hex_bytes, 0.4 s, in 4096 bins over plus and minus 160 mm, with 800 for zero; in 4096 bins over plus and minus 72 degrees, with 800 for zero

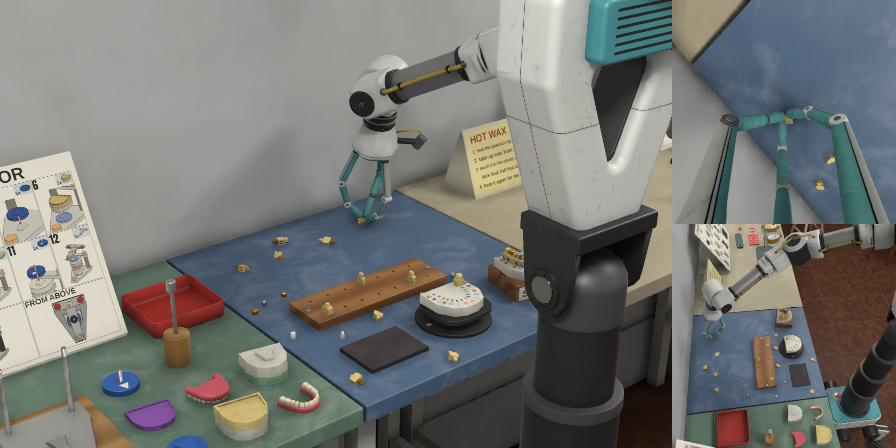R 47 853 1899, -12 97 19, -43 12 -89, 5, tips 0 -5 198, 10 5 199, -10 2 199. Base. Camera 869, 0 42 91, 100 1 0

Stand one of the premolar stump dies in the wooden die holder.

7F57F9803803800699FFF800800800800800800800800800800800800
